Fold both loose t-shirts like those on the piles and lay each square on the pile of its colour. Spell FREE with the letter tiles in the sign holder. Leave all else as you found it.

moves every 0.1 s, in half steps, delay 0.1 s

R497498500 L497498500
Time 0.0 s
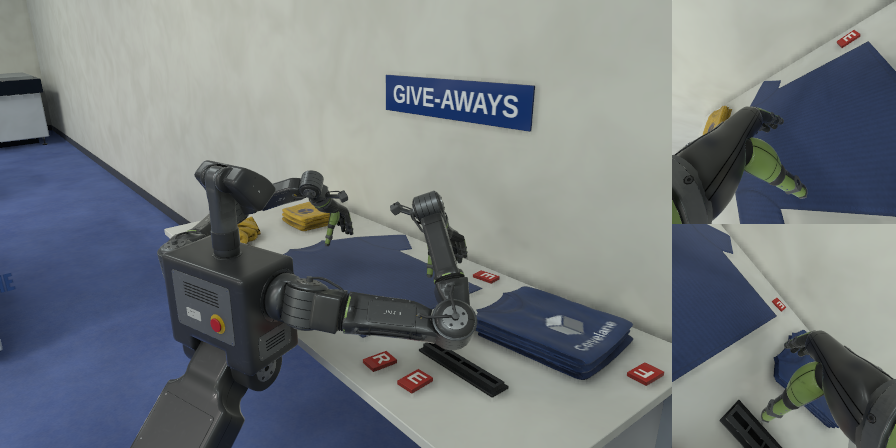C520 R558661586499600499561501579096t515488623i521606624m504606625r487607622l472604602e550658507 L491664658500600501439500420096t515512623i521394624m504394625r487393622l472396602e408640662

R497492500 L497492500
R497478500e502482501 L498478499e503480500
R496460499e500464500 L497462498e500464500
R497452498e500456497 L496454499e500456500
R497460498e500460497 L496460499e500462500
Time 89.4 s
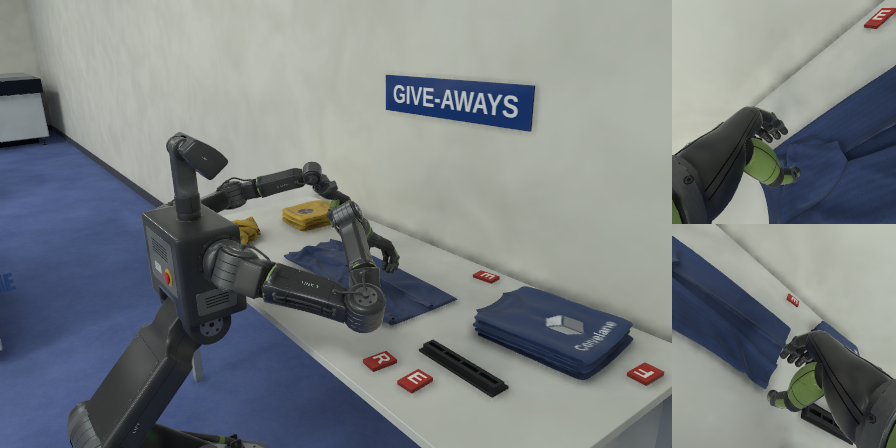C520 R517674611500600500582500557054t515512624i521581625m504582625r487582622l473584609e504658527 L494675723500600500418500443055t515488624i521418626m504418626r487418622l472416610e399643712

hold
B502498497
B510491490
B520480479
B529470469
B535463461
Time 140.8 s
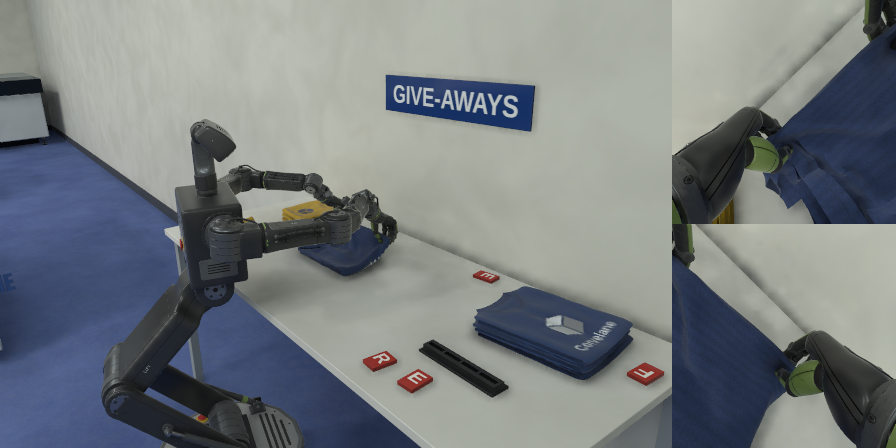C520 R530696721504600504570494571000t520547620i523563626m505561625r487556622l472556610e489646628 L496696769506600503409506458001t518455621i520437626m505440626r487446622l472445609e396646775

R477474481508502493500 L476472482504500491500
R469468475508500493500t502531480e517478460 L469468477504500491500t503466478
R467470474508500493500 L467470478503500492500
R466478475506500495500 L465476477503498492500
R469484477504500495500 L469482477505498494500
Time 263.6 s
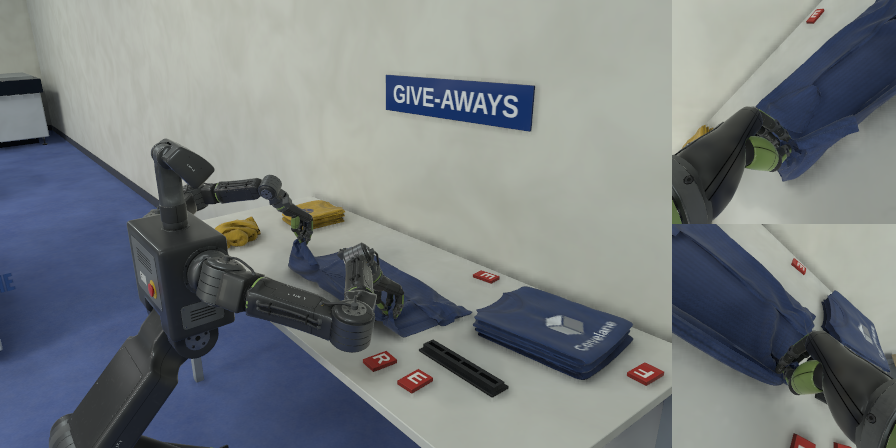C520 R522701596494600496585507553000t510555617i520552623m502563628r487552622l472553610e497657508 L460680692494600497411494455000t516453621i522440626m502448624r487450621l472448609e368642705

R512498507496502505500 L544502528499498502500
R511498505496502505500 L544502528499496502500
R511498505498502503500 L544502525500496503500
R512498507498502503500 L541502522500498503500
R514500508498502506500 L541508522499498502500t506466477
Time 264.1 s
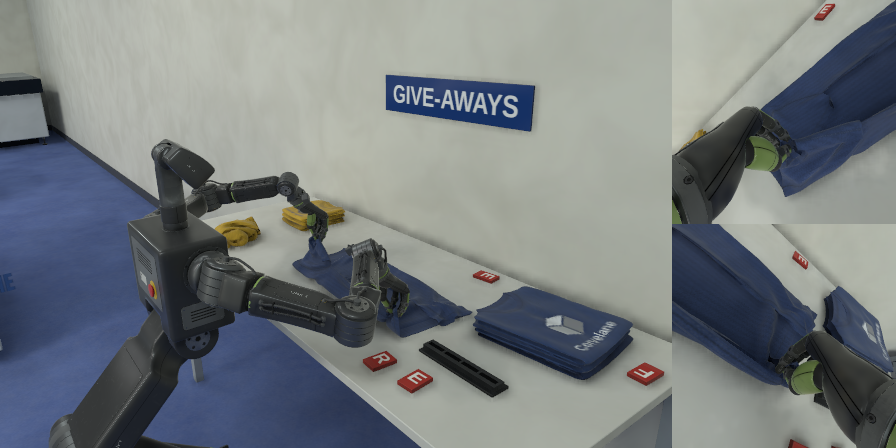C520 R525701598489599493585513551000t510555617i520552623m502563628r487552622l472553610e499657512 L473681700492600495412490453000t516453621i522440626m502448624r487450621l472448609e380642703

R516500509498502506500 L539518524499498502500
R517504510496500505500 L538528523499498502500
R517506510496500505500 L536536522499498502500e538508486
R516508509496500505500 L533540519499498502500
R514510508498500503500 L530538517
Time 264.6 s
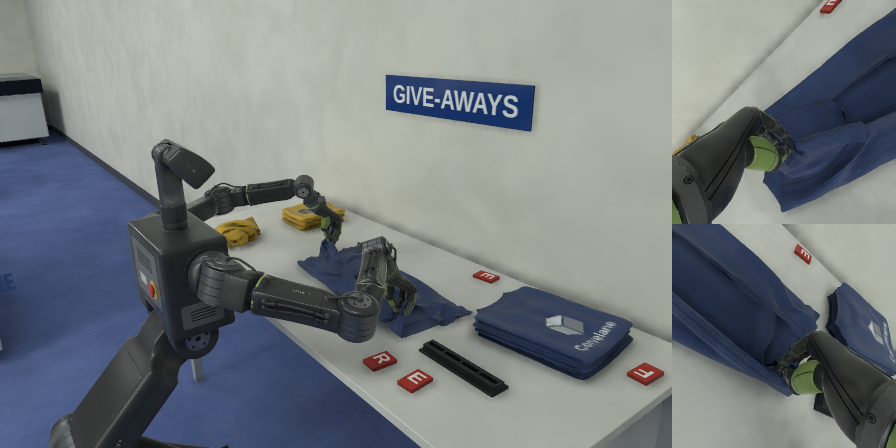C520 R530702601484598491585519549000t510555617i520552623m502563628r487552622l472553610e500657518 L483687706489599493413487452000t516453621i522440626m502448624r487450621l472448609e391644700

R512512507498500503500 L527540515502500501500
R512508507498500503500 L525536513
R511508505498500503500 L523536512
R511510505498500503500i499481490 L519536511
R509510504499500504500 L515530511
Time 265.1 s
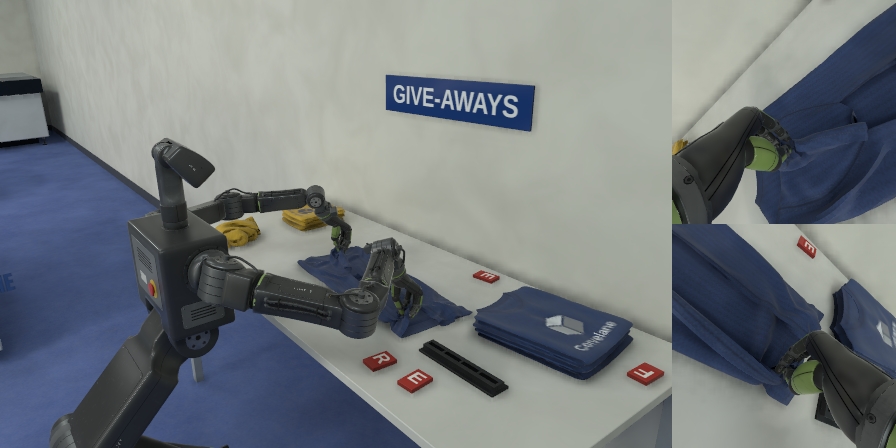C520 R533706603480597488584523549000t510555617i520552623m502563628r487552622l472553610e501658522 L491698711488599493413486452000t516453621i522440626m502448624r487450621l472448609e400648695

R506506502499500504500m503479490 L510522507
R502500501499500502500t510524484 L505512504
hold
hold
hold
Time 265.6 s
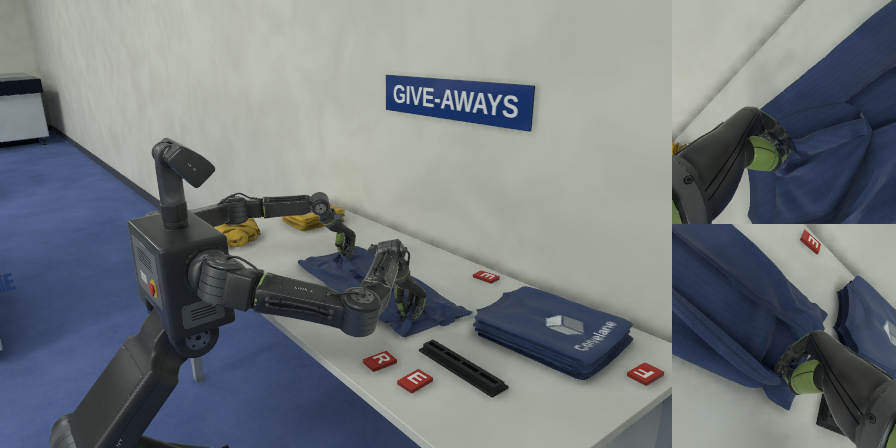C520 R535707604478597487583526549000t511555617i522551623m505563628r487551622l472553610e501658525 L494703712488599494413486452000t516453621i522440626m502448624r487450621l472448609e403651693

R498498499 L498498499
hold
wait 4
R498502499 L505504504
R500504500 L510510507501500496500
R502506501 L514514508
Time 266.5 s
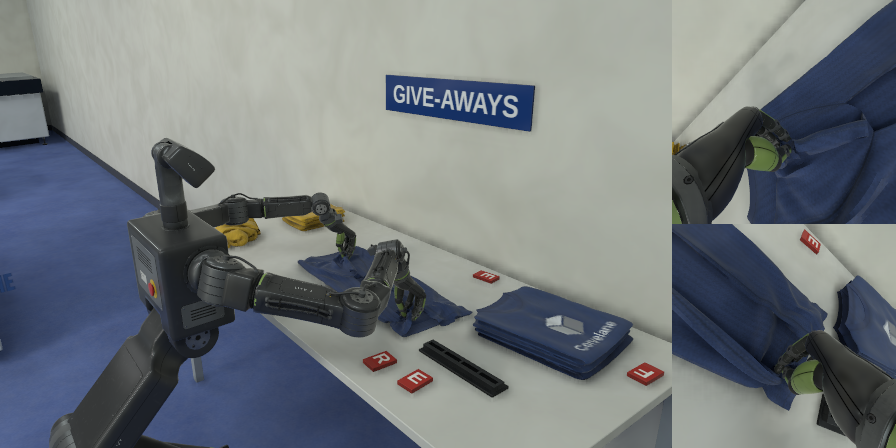C520 R535708603478597487584526549000t511555617i522551623m505563628r487551622l472553610e501658524 L495704713488599494413487452000t516453621i522440626m502448624r487450621l472448609e403651693

R500504503t509523484i498482491 L513512509502500497500t505466478
Rt508515492i498487494m500482492r501500500l500501500 L512506507502500497500t504475486i498523491m502506497r500499500l500499500
R500498500t505495502i499499499m499490495r500505500l500505500 L509502504502500497500t501495498i499510497m501498500r500493500l500494500
R502498501501500498500t505481507i500507502m500495497r500508500l500508500 L508500503502500497500t499511502i500501499m501493501r500491500l501493500
R503498502t505476507i499511502m500498497r500509500 L506498505502498497500t499514503i500499499m501492501r500491500l500492500
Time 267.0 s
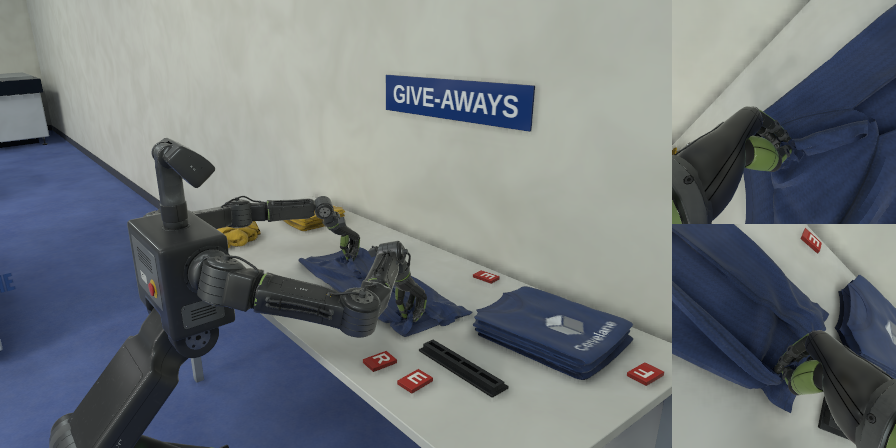C520 R536709604478597487583526549000t510553617i521551623m503563628r487554622l472556610e501659525 L499707715491600495413490452000t516455622i521441626m503446624r487446621l472444609e407653691

R503498502501500498500t507475507i499513502m501499497r500506500l500507500 L504498505t499516502i499496499m501492501r500493500l500493500
R503496502502500497500t505481503i499510501m500503499r500505500l500506500 L503498502501500496500i500495500m501494501r500494500l500493500
R503496502t501494501i500504500m500503500r500504500l500505500 L504498501t500504500i500496500m500496500l500495500
R503498502t498499500i501502500m500505501r500505500l500505500 L503498502502500497500t500503500i500495500m500496500r500495500l500495500
R505498504501500498500t498502499 L504498501
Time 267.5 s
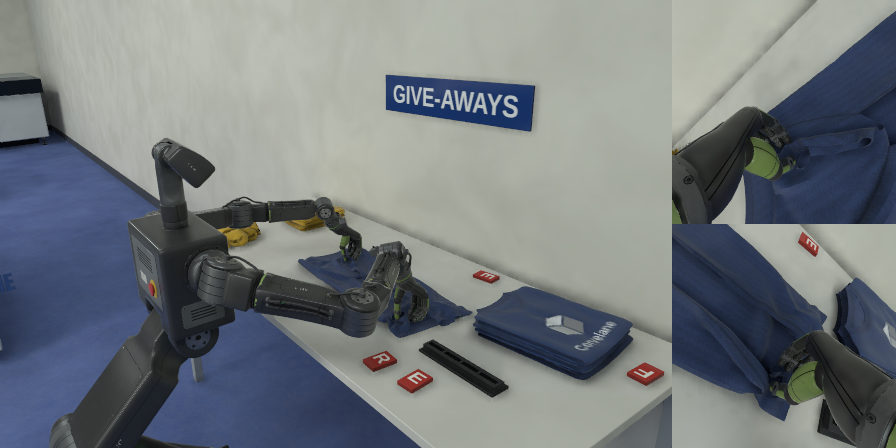C520 R537709605479597488584524549024t517525625i521566626m504563625r487564622l472566610e501659525 L501707716494600496413493451020t515471624i521436625m504436625r487436621l472434609e408654690

R508496503t499499499i500503500m500505500r500505500l501505500 L503500502501500498500t500504500i500495500m500496500r500495500l500495500
R508496503500500497500i500503500 L505498504501500498500
R506496505t500496500i500505500m500505500r500505500l500505499 L505498504502500497500t500505500i500496500m500495500r500496500l500495500
R508498506502500497500r500503500 L506496505
R510496507t500496500i500504500m500504500r500503500l500504500 L508498506501500496500t500504500i500496500m500496500r500496500l500496500
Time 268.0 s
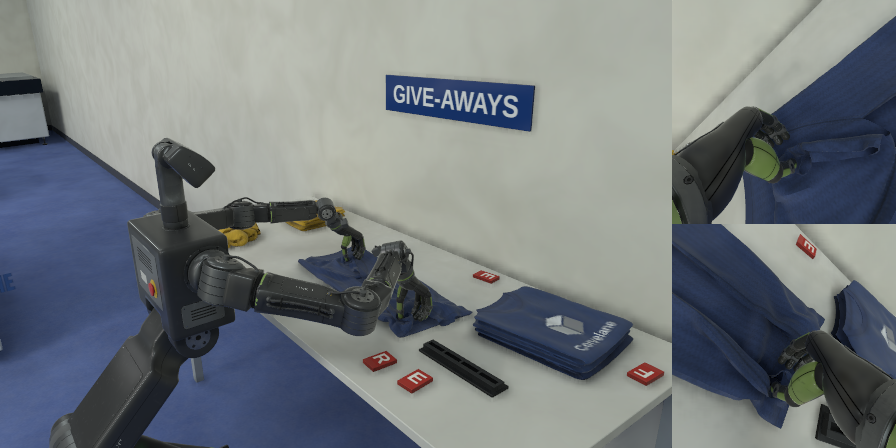C520 R540709606481598489584522549032t515523624i521571626m504571625r487572622l473573609e501659527 L503707717496600498413496451032t515477624i521430625m504429625r487429621l472427609e409654689

R513496509504500495500 L514496508503500492500
R518494513503500492500t500496500i500503500m500503500r500503500l500503500 L517498510505500489500t500504500i500497500m500497500r501497500l500497500
R521494513504500491500 L517496510507500488500
R516490512506498492500t500497500i500503500m500503500r500503500l500503500 L514492508507500488500t501503500i500497500m500497500r500497500l500497500
R506476505506492492500m500502500l500502500 L507478498505506494500i500498500
